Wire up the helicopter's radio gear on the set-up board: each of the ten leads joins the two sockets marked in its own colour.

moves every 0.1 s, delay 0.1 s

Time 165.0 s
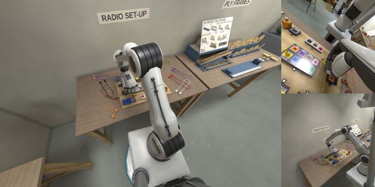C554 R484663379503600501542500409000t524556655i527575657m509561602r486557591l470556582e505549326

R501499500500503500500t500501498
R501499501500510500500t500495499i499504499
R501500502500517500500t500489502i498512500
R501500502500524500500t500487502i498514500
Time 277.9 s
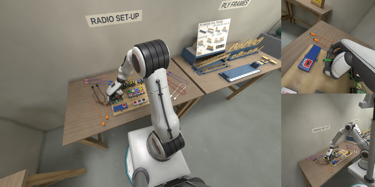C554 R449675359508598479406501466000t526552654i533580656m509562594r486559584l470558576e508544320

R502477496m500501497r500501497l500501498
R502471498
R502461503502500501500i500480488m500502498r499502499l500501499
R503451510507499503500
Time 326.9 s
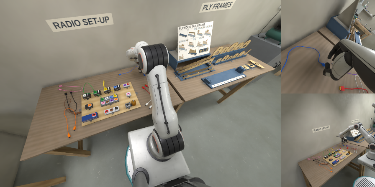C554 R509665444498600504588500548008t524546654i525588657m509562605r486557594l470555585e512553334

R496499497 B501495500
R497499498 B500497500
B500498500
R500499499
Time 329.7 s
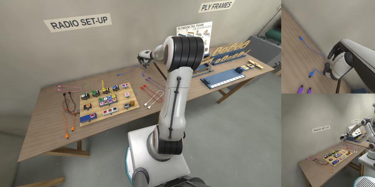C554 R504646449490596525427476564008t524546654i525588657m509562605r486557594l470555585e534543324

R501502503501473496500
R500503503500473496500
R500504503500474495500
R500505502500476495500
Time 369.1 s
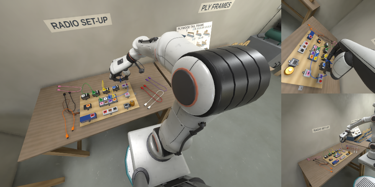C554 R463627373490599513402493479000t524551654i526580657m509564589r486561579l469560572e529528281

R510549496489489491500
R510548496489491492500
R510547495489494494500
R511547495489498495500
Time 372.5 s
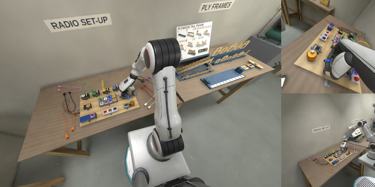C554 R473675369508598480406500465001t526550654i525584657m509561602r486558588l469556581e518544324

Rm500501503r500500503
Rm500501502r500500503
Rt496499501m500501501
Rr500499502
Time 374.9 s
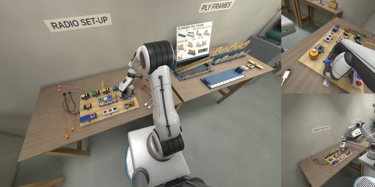C554 R474674368518595475413504450006t524547654i525586657m509562606r486557594l470555585e514548328

R502500498501490499500
R501499499501494499500
hold
hold
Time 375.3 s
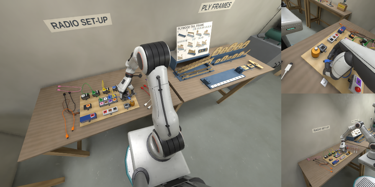C554 R475674368523595479421506439005t525548655i525586657m509562606r486557594l470555585e512549329

R501499499t499500500
hold
R501499498
hold
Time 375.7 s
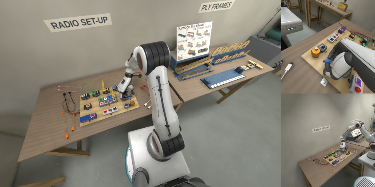C554 R475674367523595479421506439005t525548655i525586657m509562606r486557594l470555585e512549329

R501499499
Rt499499500
Rt500502500i501497500
Rt500505500i501495500
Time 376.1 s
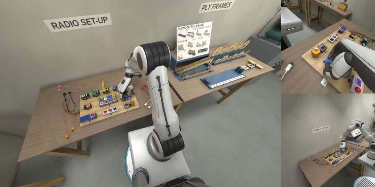C554 R475674367523595479421506439005t524548655i525586657m509562606r486557594l470555585e512549329

Ri500495500
Rt500504500i500494500
Rt500501498i500497498m500500499r500500499
R501500499t500503497i501495496m500500496r500501496l501501497
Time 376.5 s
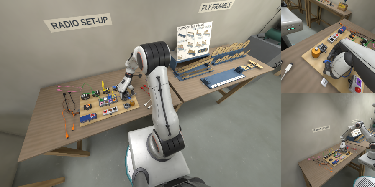C554 R475674367523595479421506439000t525551656i525582658m509562605r486557594l470555585e512549328

Rt501508496i502492496m500499495r500500496l501501496
Rt501509497m500500495r500500496
Rt500506498i501495498m500500495r500500496l501501496
Rt500504498i500496498m500500496r500500496
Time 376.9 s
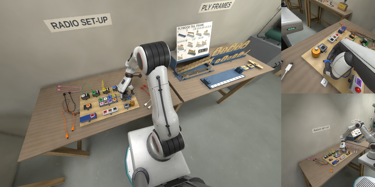C554 R475674367523595479421506439000t525551655i526581657m509562600r486557589l470556581e512549329

Rm500500496r500501496l500501497
Rm500500496r500501496l500501497
Rm500500496l500501497
Rt500504499m500501497r499501498
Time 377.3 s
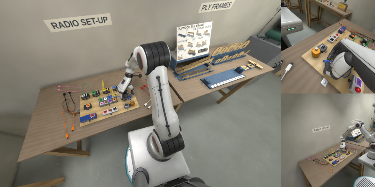C554 R475674367523595479421506439000t525551654i526581657m509562594r486558584l470558576e512549329

R500498500501505502500t500503499i501497499m500501499r499502499
R499498501502511503500m500501501r499501500l500500501
R499497502502513504500m500500503r500501502
R498497502502513505500r500500502l501499502
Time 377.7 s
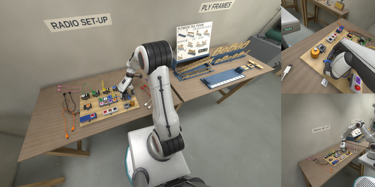C554 R474674368519596479416505445000t525551655i526581657m509563592r486559583l469558575e514548327

R498497501502514504500m500500502
R498497501502513504500
R499500501502507503500
R500503501
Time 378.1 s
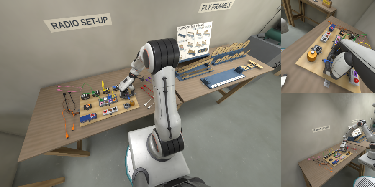C554 R472673368509597479407501464000t525551655i526581657m509563595r486559585l470557577e518544324

R500504501
R500505500
R500505500
R501506499i500497499
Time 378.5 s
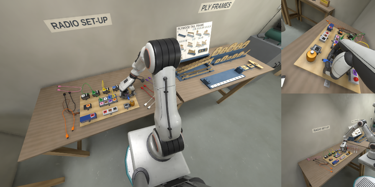C554 R472674369508598480406500465000t526551654i526581657m509563595r486559585l470557577e518544324

R501507499
Rm500500499r500501499l500500499
R501507499
hold
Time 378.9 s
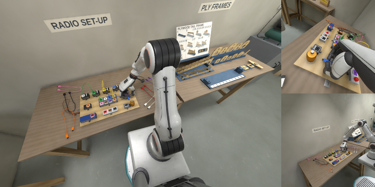C554 R472674369508598480406500465000t526551653i526581656m509563595r486559584l469557577e518544324

hold
hold
R501503500
R501501500t498501501i500499500m500499502r500499502l501500502
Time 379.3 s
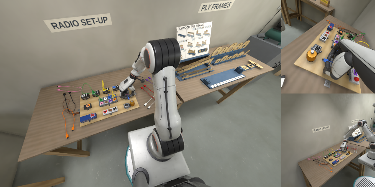C554 R472674369508598480406500465000t526551653i526581656m509563595r486560584l469557576e518544324

R501501500t498498501i499503500m500499507r500498506l501498504
R501501500t498496501i499506500m500501506r500500506l501497505
R502500499t498495501m499501506r499501505l501498504
R502500498t498495501i499504501r500500503
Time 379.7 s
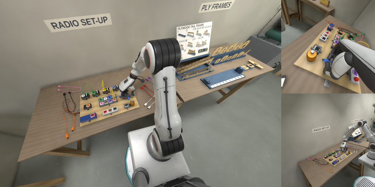C554 R472674369508598480406500465002t526550654i525584656m509562600r486558589l470555580e518544324

Ri499503501m500500503r500499502l500500502
R501499498t498497500i500501500m500500502r500499502l500500502
Ri500499500m500499502r500499502l500501502
Rt499499500
hold
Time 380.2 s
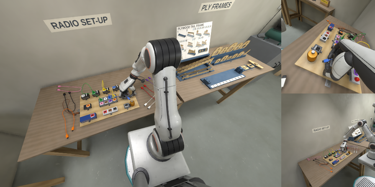C554 R473674368508598480406500465009t524544655i525588657m509562605r486557593l470555584e518544323

R501500499499498499500t500501500
R502500498499495498500
R502500498499494498500t500502500
R502500498498494499500t501501500
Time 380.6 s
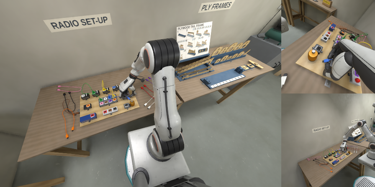C554 R473674368511597479409502459008t524545655i525588657m509562605r486557594l470555585e517545325

R502500498498494499500t501501500
R502500497498494498500
hold
hold
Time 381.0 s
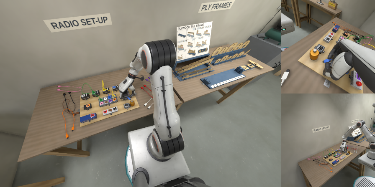C554 R474674367515596477412502453007t524546655i525588657m509562605r486557594l470555585e515547327

hold
Rt500495500i500504499
Rt500494500i499506499
Ri499505500
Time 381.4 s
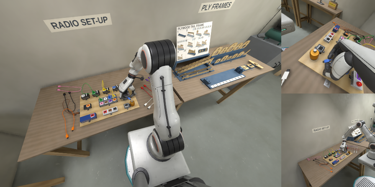C554 R474674367515596477412502453011t524544655i525590656m509562605r486557594l470555585e515547327

hold
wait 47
R500499498
R498498498
R497498498
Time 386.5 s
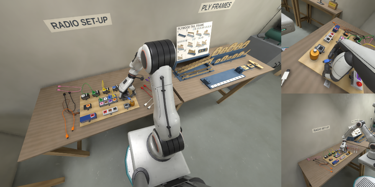C554 R474674367515596477412502453016t524540655i524593657m509562605r486557594l470555585e515547326

R498498498
hold
R500499499
hold
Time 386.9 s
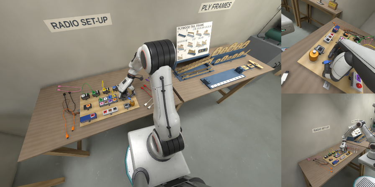C554 R473674366515596477412502453016t524540655i524593657m509562605r486557594l470555585e515546326

hold
R502499499499495500500t500505500i500498500
R503499499497490500500t500506500i501495500
R503500499496488500500i501495500
R502500499496488500500t500499500i500499500
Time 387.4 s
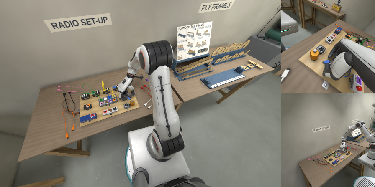C554 R473674366517596476417501444010t524545655i525590657m509562605r486557594l470555585e514548328

R502500498496488500500t500501499i500498499m500500497r500500497l501500498
R503500498495489500500t500501500i500498500m500500501r499500500l501500500
R503500499495489499500t500500499i500497499m500501500r500500499l500500499
R502500499496490499500t500501499i500496499m500500497r500501497l500501497
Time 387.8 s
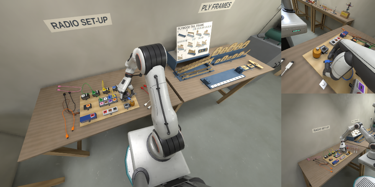C554 R474674366521594473428496431007t525546654i525588657m509561604r486557593l470555584e510553332

R501502499498494500500m500500495r500500496
R501503499m500500495r500500496l501501496
R501502499t500500502i500502501m500500503r500500503l500500503
R501501499t499500502m500500503r500500503l500498504
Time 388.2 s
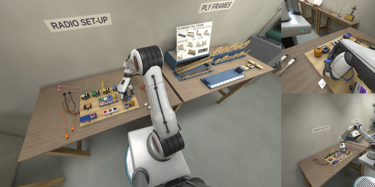C554 R475675365524593473434495425005t525547653i525584656m509562599r486557589l470557580e508556335

Rm500500503r500500503
Rm500500503r500500502l501500502
hold
hold
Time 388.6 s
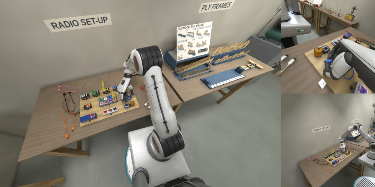C554 R475675365524593472434495425007t524546655i525587657m509561604r486557593l470555585e508556335

hold
R500501499500495500500t500500499
R500502499500490500500
hold
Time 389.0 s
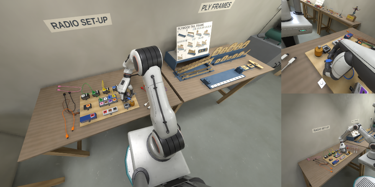C554 R475676366525593474437495422006t525546655i525587657m509561605r486557594l470556585e507556335

hold
Rt498500500
Rt497500501
Rt498502501i500497500
Rt498504501i500495500
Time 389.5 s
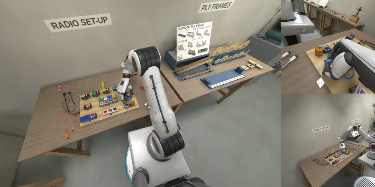C554 R475676366526593475440495420006t526547654i525587657m509561605r486557594l470556585e506557335

Ri500495500
Rt498504500i500495500
Rt498500499i500499499
Rt499504498i501495498m500501499r500500499l500500498
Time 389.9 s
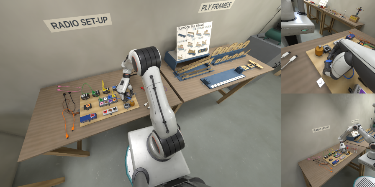C554 R475675366526593475440495420003t526548655i525583657m509561605r486557594l470556585e506557335

Rt500508496i502491495m500500496r500500496l500500496
Rt500511496i502489495m500499495r500500496l501500496
Rm500500495r500500496l501501496
Rt499511496m500500495r500500496l501501496
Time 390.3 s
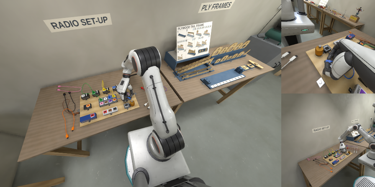C554 R475676366526593475440495420001t526548654i526579655m509561601r486557590l470556581e506557335

Rm500500496r500500496
Rt499512495m500500496r500501496l500501497
Rm500500496r500501496l500501497
Rm500500496r499501496l500501497
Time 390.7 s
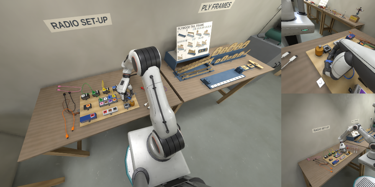C554 R475676366526593475440495420001t526548655i526579655m509562594r486558584l470558576e506557335

Rm500500496r499501496l500501497
hold
Rt501518492i503486493m500502498r500502499l500501499
Rt501524488i504481489r500502499
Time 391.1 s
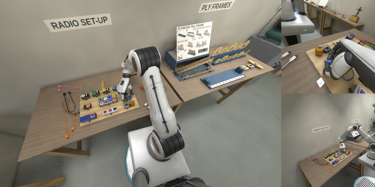C554 R475676366526593475440495420001t526549655i527579655m509562590r486559581l469559573e506557335

R500499499i504480489r500502499
R502497499t501524487m500501499l500500499
R503491499i504480488
R504484498t502525487
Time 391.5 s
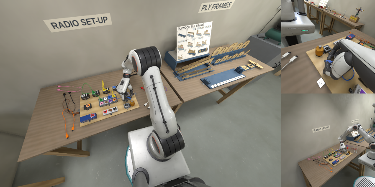C554 R475675365526593475440495420000t526550655i526578656m509564589r486561580l469559573e507557335

R504479497501499500500t501520490i503484491m500500499r499501499
R503476498503499501500t501515492i502488494l501501499
R501471500505502505500t500511494i499492496m500501499r500501498l500501499
R499464502506506511500r500501499
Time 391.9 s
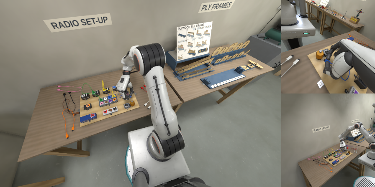C554 R476665365524595478441497419000t525551655i529577655m509564588r485561579l469560572e509552330

R498463503506510517500t502513493i501490495
R497467505506514521500t502516491i502488493m500499501l501499501
R496473507507517524500t503518490i503486492
R494479508507519525500t503520489i503484491
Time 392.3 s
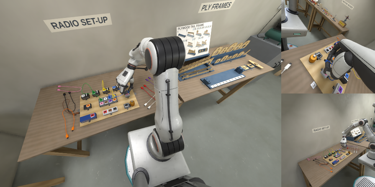C554 R472649368490599489428485432000t524551655i528577655m509564589r486562579l468559572e521539316

R492485508508520524500t503522487i502482489
R489489509509520523500t503523486i500482488
R487492509509521521500i503481488
R485494509510522519500r500499500
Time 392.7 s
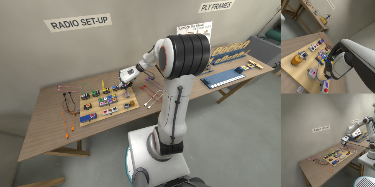C554 R465643374456589510419465453000t523551655i526577655m509564589r486562579l468559572e528534306

R483497510511522516500
R482499510512521512500
R480500510513520509500
R480501510513518505500
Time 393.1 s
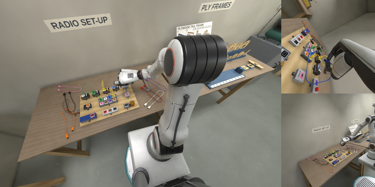C554 R458642380448577536415456471000t523551655i526577655m509564589r486561579l468559572e528532300

R479503511512516502500
R479504511511514500500
R478506512511513497500
R478507512510512495500
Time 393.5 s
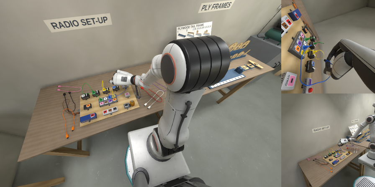C554 R448643388461567563409460486000t523551655i526577655m509564589r486561579l468559572e525530294

R478511511508511494500
R478514511507510492500
R480520511504508491500
R483526509501506491500
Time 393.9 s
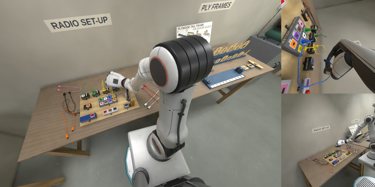C554 R441648394477564573405470497000t523551655i526577655m509564589r486561579l468559572e520531296

R487528506499504493500
R493524502498501496500
R497515500
R499506500
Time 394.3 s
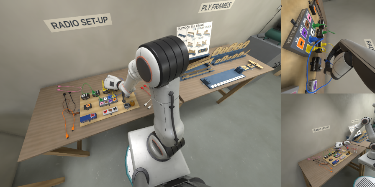C554 R438660396487568573402479502000t523551655i526577655m509564589r486561579l468559572e512535304

R500500499500500500500t503519489i503484491m500501499r500501499l501501499
Rt502515492i502488494m500501498r499502498l500501498
Rt501511494i501492496l500501499
Rr499500500
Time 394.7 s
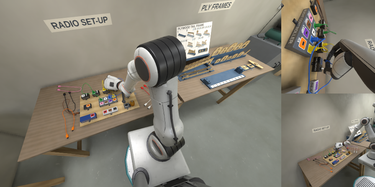C554 R437660396487568573402479502000t523551656i526577655m509565587r485562578l468560571e512535304

Rm500500501r500499501l501499501
hold
hold
R501500499502497498500
R501500499505494494500
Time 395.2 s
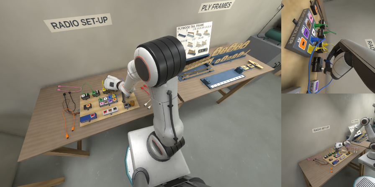C554 R437661396487567573402480501000t523551656i526577655m509565588r485561579l468559572e512535304

R501499498508492491500t502512494i502491495m500499501
R501499498508491491500
R502500497508490491500t502514492i502488493l501500501
R502499498508491491500t502517491i503486492
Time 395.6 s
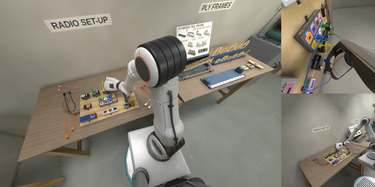C554 R437660396486560578401493487000t523551656i527577655m509564589r485561579l468559572e512535304

R502499498508491491500t502519489i503484490
R501500498508491491500t502521488i501483490
R502500498508491491500t504523486
R502500498507491491500t506523486i500482489
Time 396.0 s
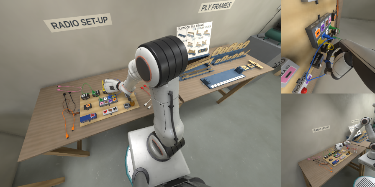C554 R437660395482552584404510474000t521551655i530576655m509564589r485561579l468559572e513535303

R502500498505494493500i500482488
Ri502481488
Rt507521488i504483489
Rt504517490i502487492m500501499r500501499l500501499
